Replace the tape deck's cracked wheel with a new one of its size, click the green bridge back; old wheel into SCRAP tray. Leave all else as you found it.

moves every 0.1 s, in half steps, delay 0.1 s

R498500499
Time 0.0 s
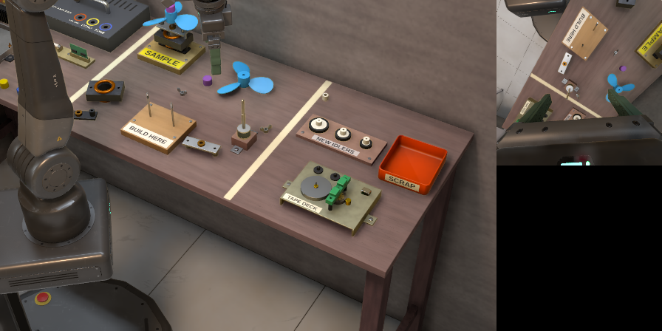C545 R470779616500600500485500599110e391699572

B504497500
B514488500
B526477500
R508500493 B535470500
B537469500
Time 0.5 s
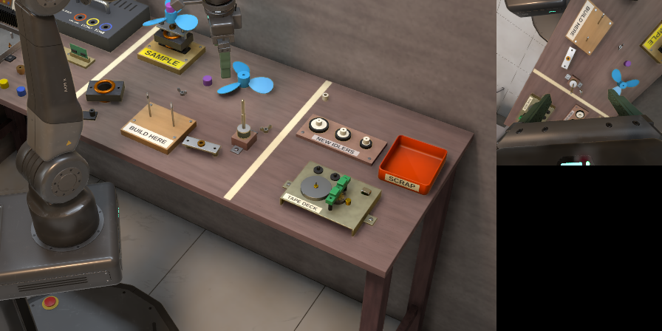C545 R477779611500600500485500599110e397699568

B531474500
B519484500
hold
hold
hold
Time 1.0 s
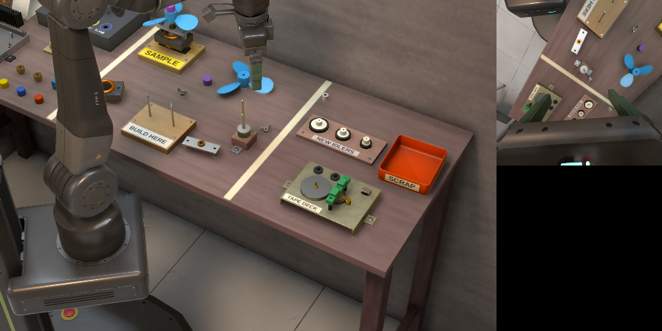C545 R491779603500600500485500599110e412699558

hold
hold
hold
hold
R510506487500494500495
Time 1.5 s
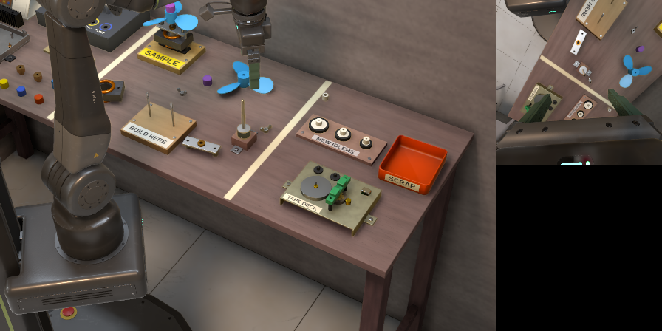C545 R490779603500600500485500599110e412699559

R525514474500486500482
R545524455500476500500
R559532439500468500469
R567538430500462500500
R569538430500462500478
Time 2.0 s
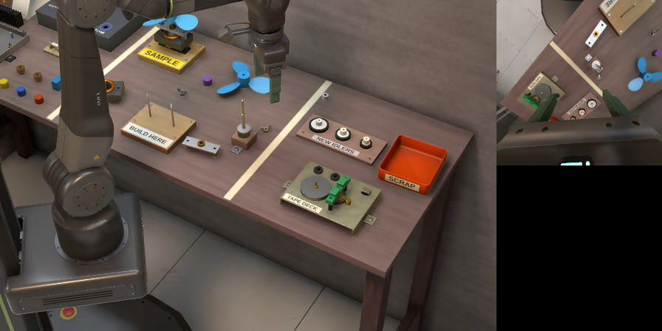C545 R501785592499600500465500594080e417700560

R569538430501462498500
R570538429499462497487
R568538428498462499500
R569538430498462499486
R567538430500462500500
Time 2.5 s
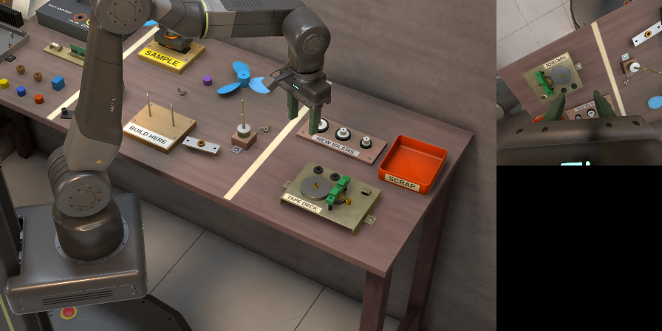C545 R520796573499600500435499576044e433704561

R566540431501462498492
R563548434499466497500
R555552442499474497500
R538546460498486499500
R518536480
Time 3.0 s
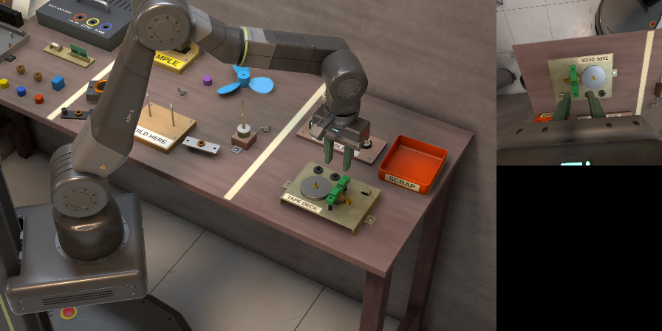C545 R537809556500600500416500554032e451711558

R503520493
hold
hold
hold
R499498502
hold
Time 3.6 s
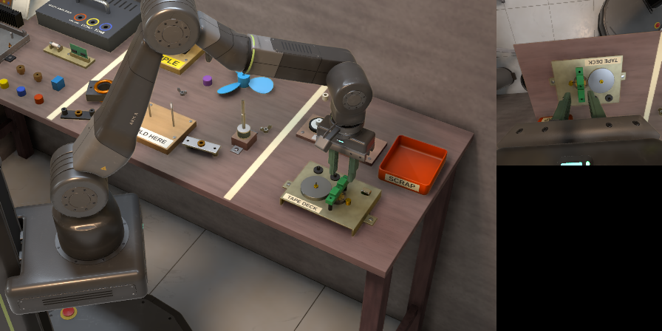C545 R538812555500600499415500553032e455713558

R495512498
R487534494
R487542494
R493536497
R498526499
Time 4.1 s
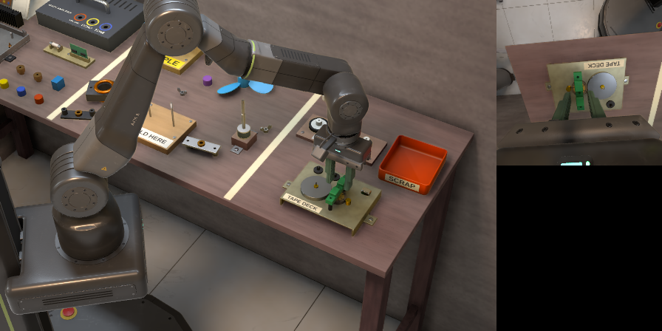C545 R536819554500600499415500553032e456714558

R497520501
R497514501
hold
hold
R498498499500500500468
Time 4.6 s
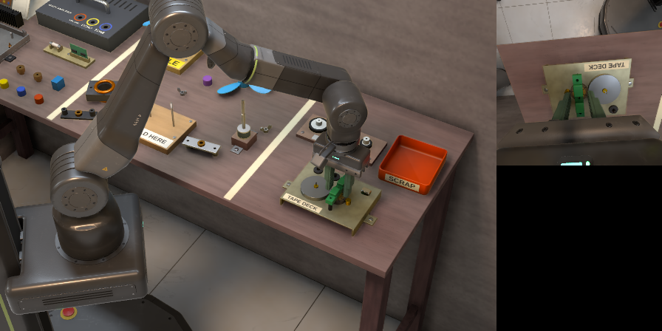C545 R536823554500600499415500553032e458715558

hold
hold
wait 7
R496496500
hold
hold
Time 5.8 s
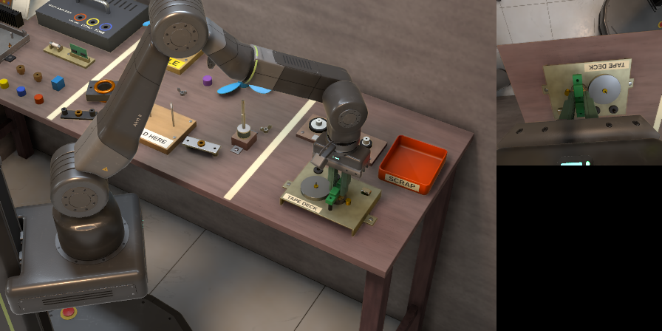C545 R536824554500600499415500553015e458715558

R496490500
R496482500
R496474500
R496470500
R500474500
R500472500
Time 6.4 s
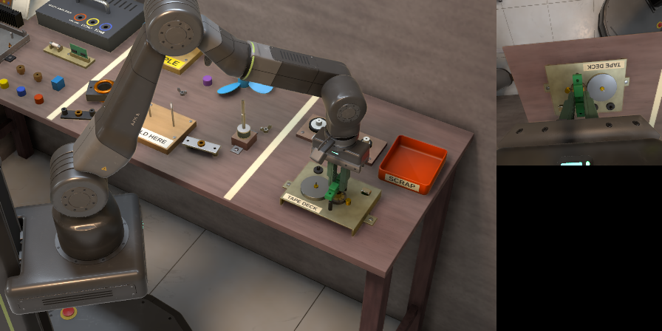C545 R536819554500600499415500553015e456714558

R498480499
R498490499
hold
hold
R489498510
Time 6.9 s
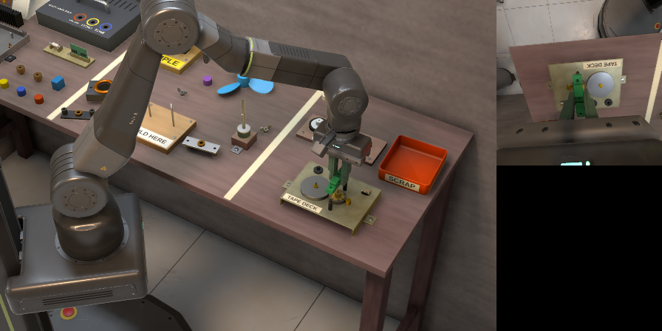C545 R536815554500600499415500553015e454713558

R476498524
R460498545
R445500563
R435498571
R434500573
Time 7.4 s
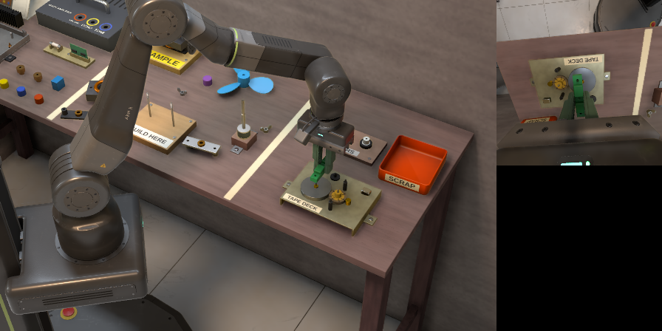C545 R527816565500600499415500553015e448710561

R436512572502500501500
R442526566
R452548553
R463562538
R479566521
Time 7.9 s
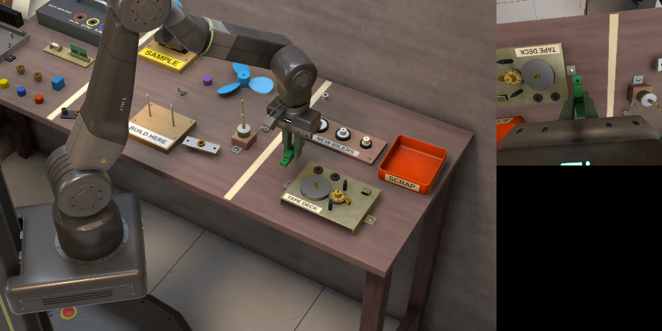C545 R512823582500600499415500553015e440707567

R490558508
R497540501
R498524499501500498517
R498510499
R498502499500500500500
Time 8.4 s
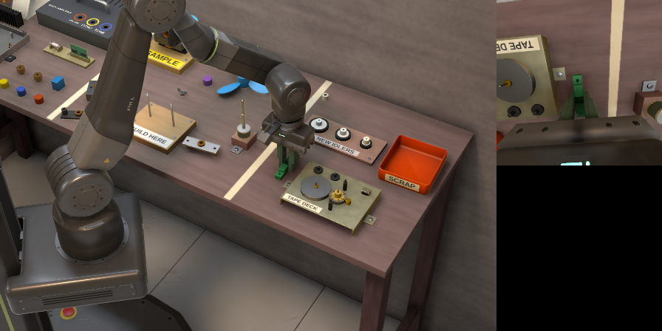C545 R510835584500600500415500553015e446711571

hold
hold
hold
R498478499
R499456497
R504432491
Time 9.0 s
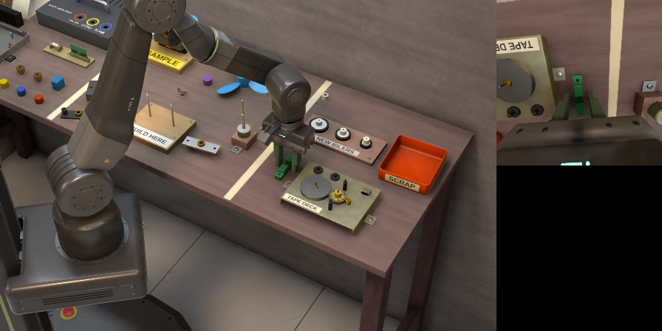C545 R510834584500600500415500553032e445710571

R514422480
R533432460
R552454440
R562476427
R566492422
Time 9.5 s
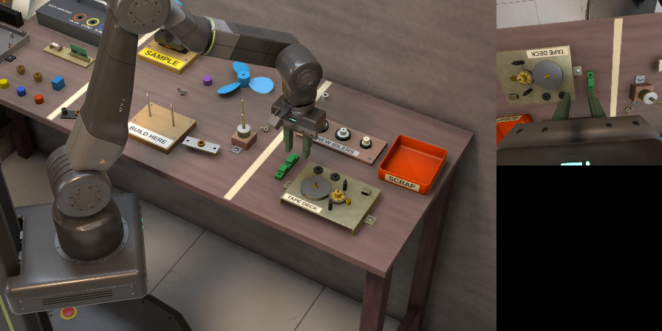C545 R517817576500600500415500553032e441707564

R567500421
R563504423
R549518441
R533534460
R515536481
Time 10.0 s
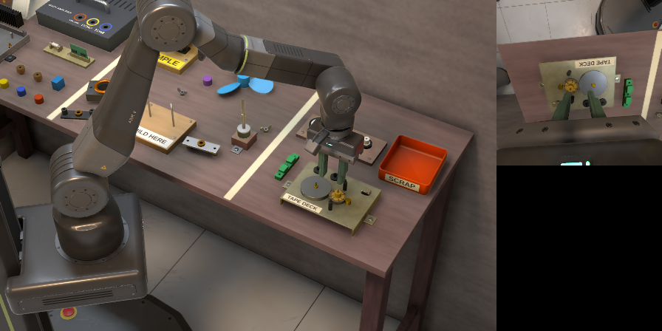C545 R534818556499600500415499553032e454713558

R502528495
R497520501
R497516501
R498512499
R498504499
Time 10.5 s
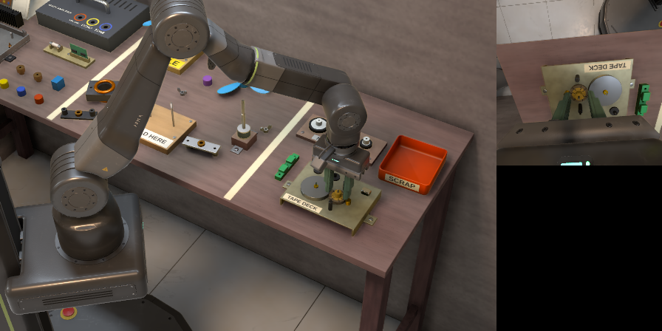C545 R536826554500600500415500553032e459716558

hold
R497498501500502500468
hold
hold
hold
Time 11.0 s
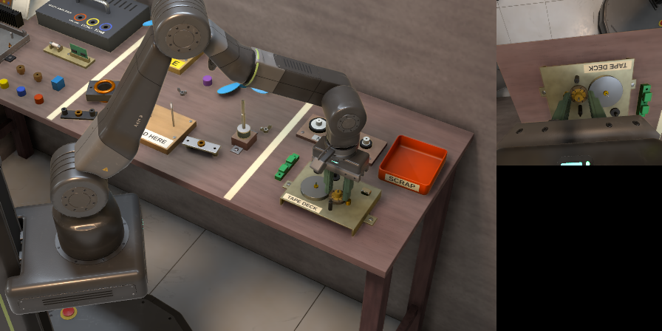C545 R536826554500600500416500554026e459716558

hold
hold
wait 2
R498484499
R498468499
R497454501
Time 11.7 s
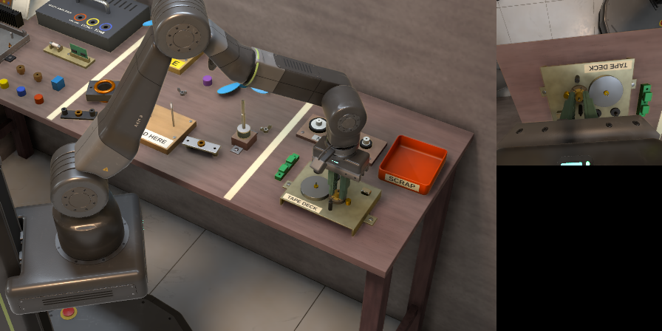C545 R536825554500600500416500554014e459716558

R501450503
R521454516
R549464533
R571480548
R583494555
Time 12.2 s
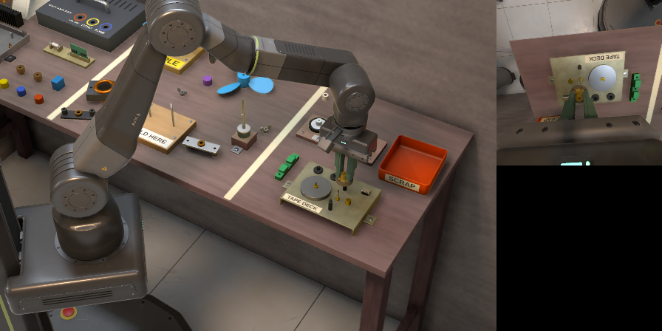C545 R541814557500600500416500554014e458715559

R588498558
R590500559
R588504558
R583516555
R569538547
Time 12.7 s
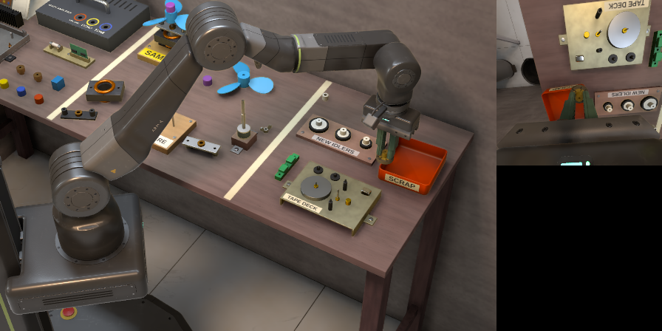C545 R565814573499600500416499554014e476731568

R554558536
R532566521
R514560508
R502542501
R498526499501500498518
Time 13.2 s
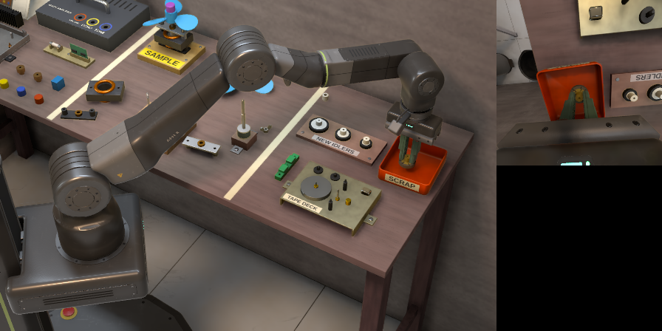C545 R578828581499600500416500554014e488748573

R498510499
hold
R498498499
hold
hold
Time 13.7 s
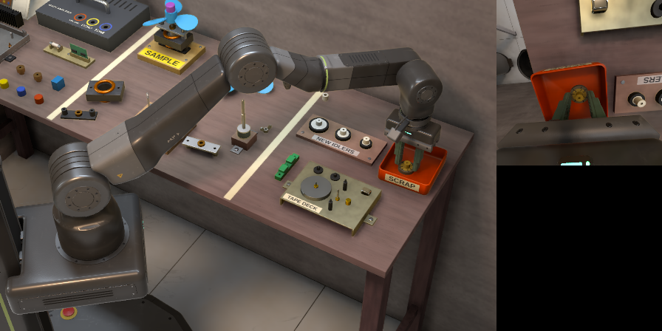C545 R578832581500600500416500554032e488749573

R498482499
R495464502
R477450516
R456452535
R433468551
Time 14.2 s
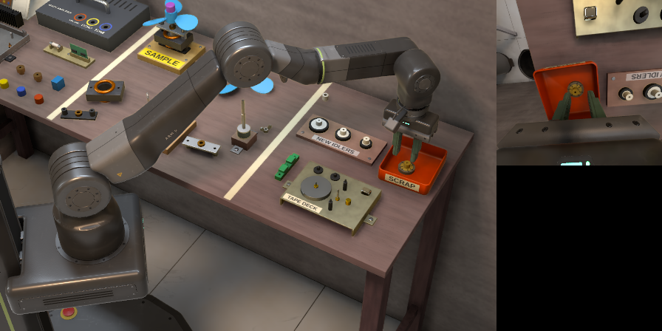C545 R575824583500600500416500554032e486745573

R420488560
R416498565
R416500565
R418500564
R422502559
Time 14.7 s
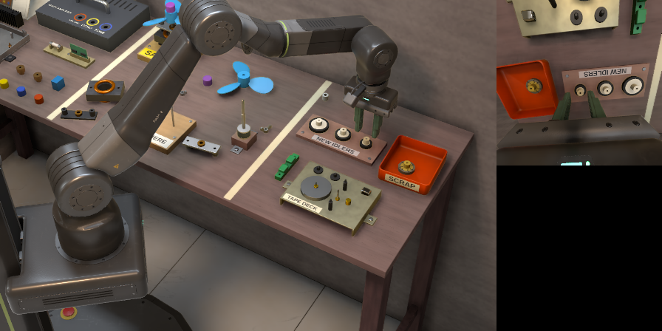C545 R554822600500600500416500554032e471731579

R443510542
R467516524
R485512509
R495502502
hold
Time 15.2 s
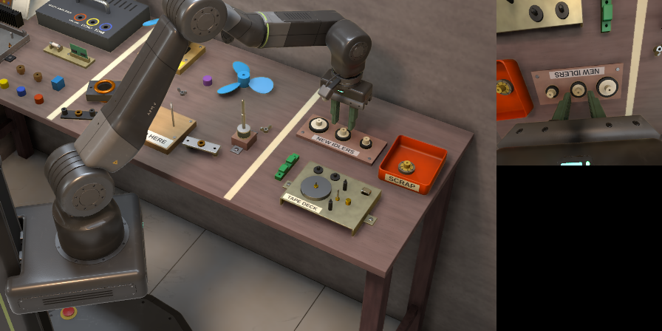C545 R544825609500600500416500554032e464726584

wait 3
R499498497
hold
R499498497
hold
hold
R499510497
R499520497500498500500
R499526497
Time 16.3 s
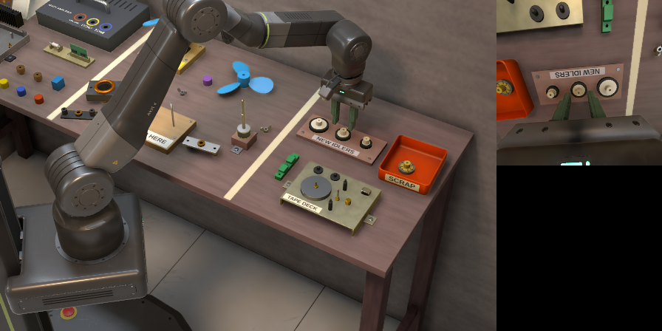C545 R544825608500600500416500554032e464726584

R499522497
R499514497
hold
hold
R498498499500500500468
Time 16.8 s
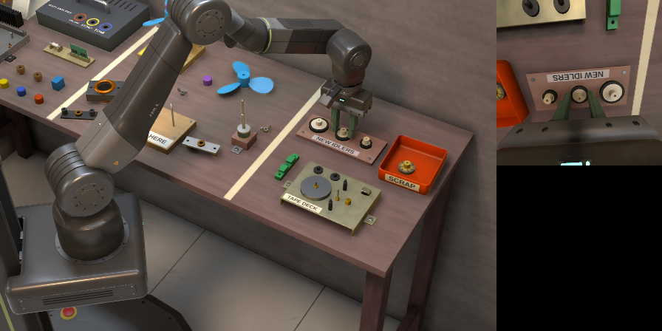C545 R544830608500600500415500553032e466728584

hold
hold
hold
hold
hold
R498476499
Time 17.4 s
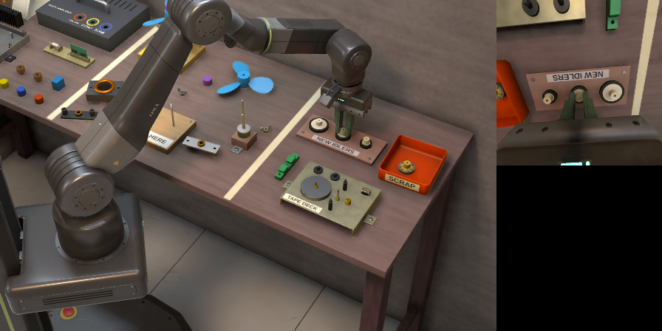C545 R544830608500600500415500553014e466728584

R497452497
R495430482
R493426462
R490442430
R486472401
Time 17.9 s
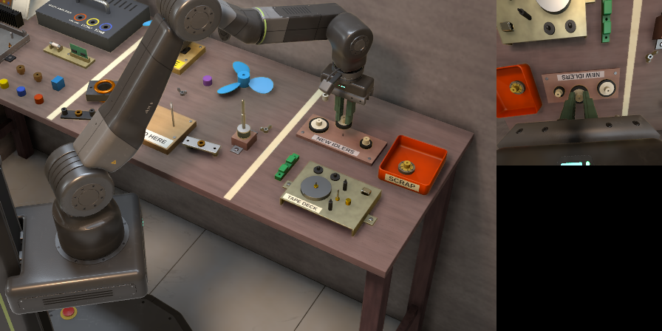C545 R543816603500600500415500553014e461723580

R483490389
R483496387
R483498387
R483500389
R484502391
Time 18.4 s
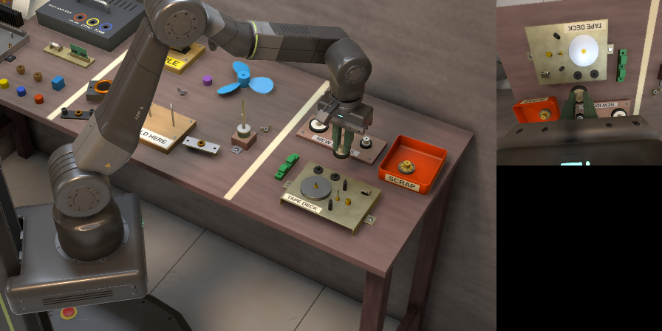C545 R539814573500600500415500553014e456715567

R485504399
R489516427
R491522461
R495516487
R497504497
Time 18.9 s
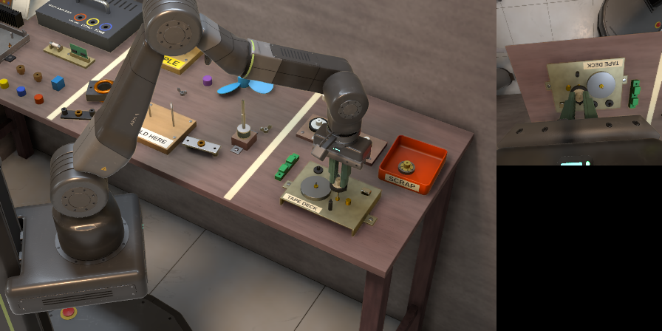C545 R536818554500600500415500553014e455714558

R498500499500502500500
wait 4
R497498501
hold
R497498501
hold
hold
R498506499
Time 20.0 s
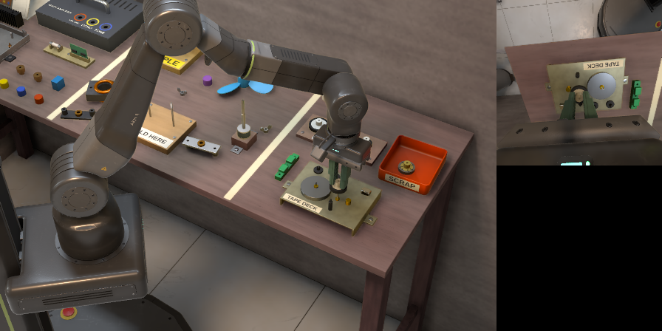C545 R536818554500600500416500554014e456714558

R498514499
R498524499
R499528502
R499530502
R497524501
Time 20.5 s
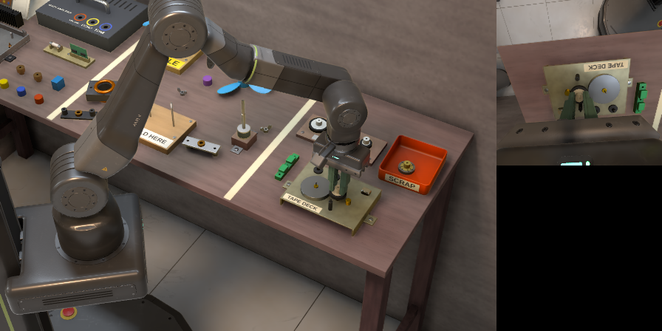C545 R536824554499600500416500554014e458715558

R498514499
hold
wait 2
R497500501500500500518
hold
hold
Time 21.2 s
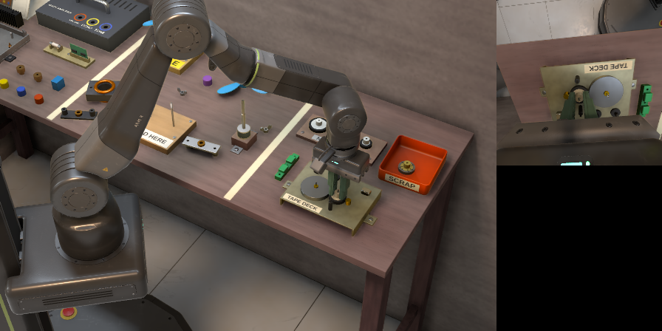C545 R536826554500600500416500554014e459716558

hold
R498498499
hold
R498486499
R500464500
R488454512
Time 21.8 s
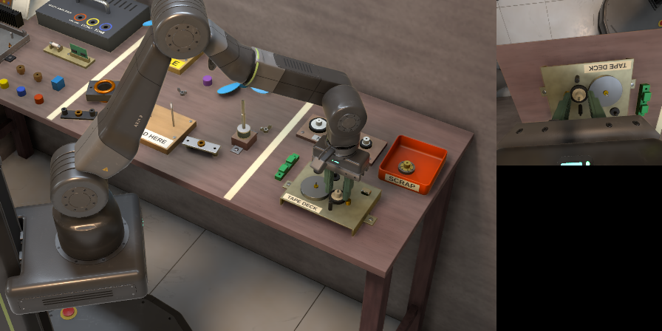C545 R536826554499600500416500554032e459716558

R466456535
R447470559
R436486574
R429496578
R429498580
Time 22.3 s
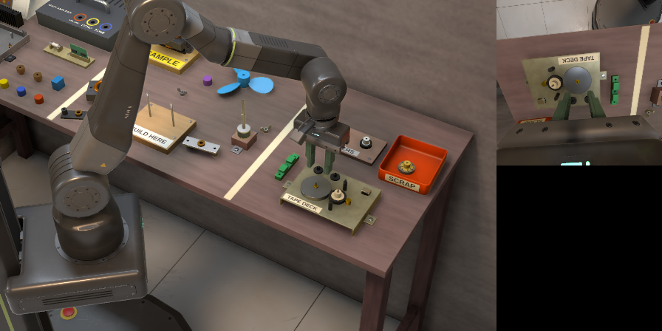C545 R525817567500600500416500554032e448710561

R434510573
R442532564
R460544545
R478544523
R493530506
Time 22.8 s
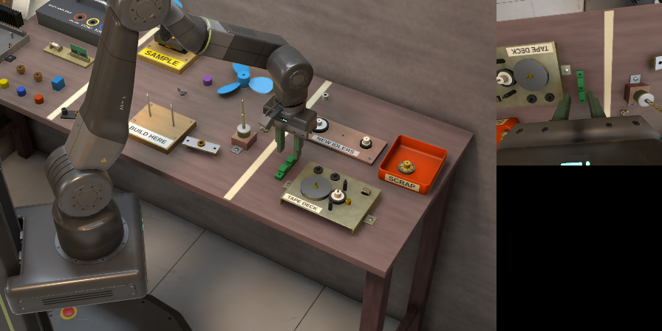C545 R511824584500600500416500554032e440707568

hold
hold
R498498499
hold
R498506499
R498518499
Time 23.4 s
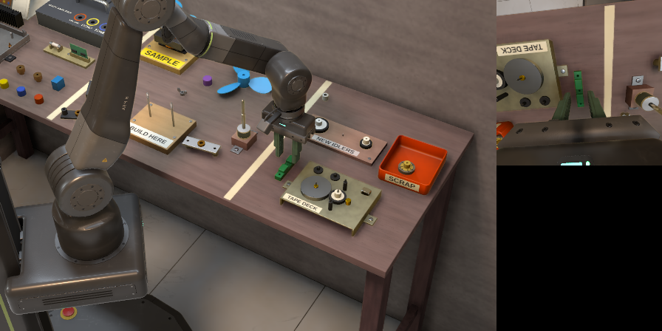C545 R510827584500600500416500554032e441708569

R498526499500498500500
R498526499
R496524498
R496522498
R498514499
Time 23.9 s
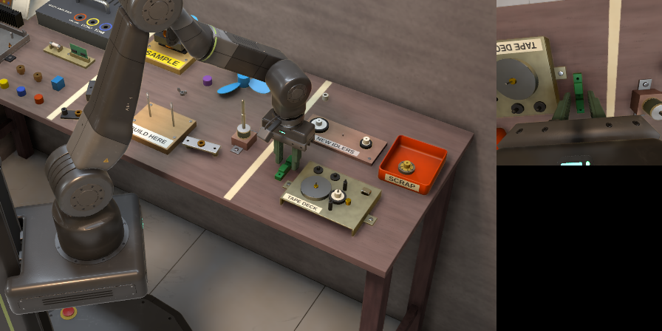C545 R510833584499600500415500553032e445710571

hold
hold
R498498499501500498468
hold
hold
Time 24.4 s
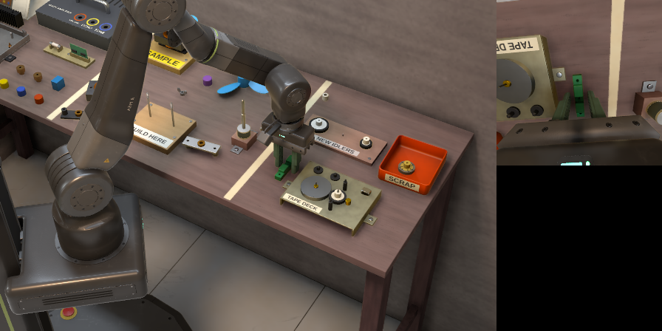C545 R510835584500600500415500553032e446711571

hold
hold
hold
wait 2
R498482499
R499460497
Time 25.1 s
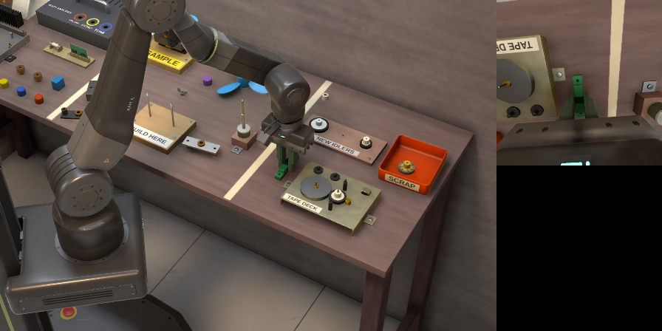C545 R510835584500600500415500553015e446711571

R506434492
R516420479
R536430455
R554452434
R569476421
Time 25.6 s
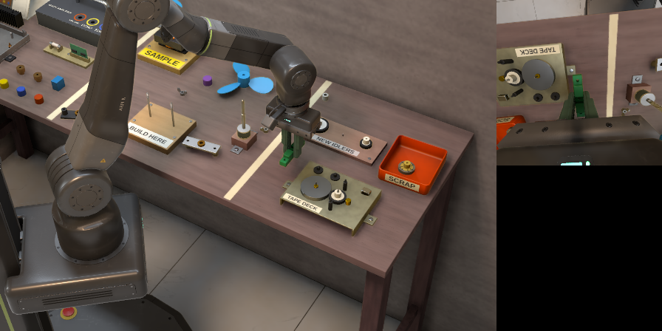C545 R513821581500600500415500553015e440707565

R572492419
R570502418
R565506424
R545514446498500499500
R525520470
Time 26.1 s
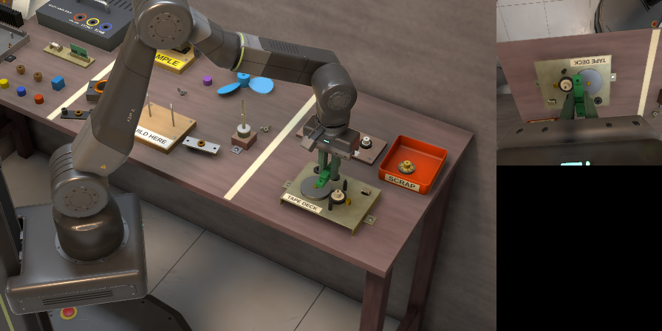C545 R533817558500600501415499553015e453712559

R508514488
hold
hold
hold
R499506502
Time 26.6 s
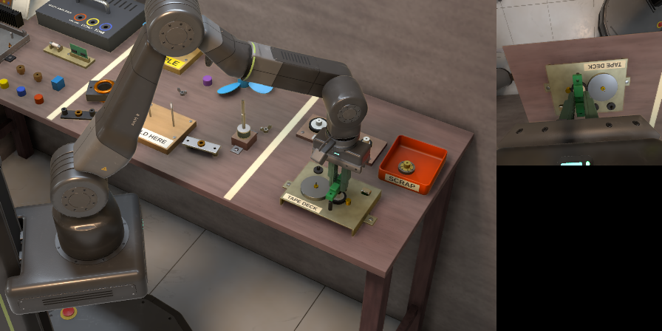C545 R536820554500600500415500553015e456714558

R500512500
R498518499
R498518499
R497518501
R500522500
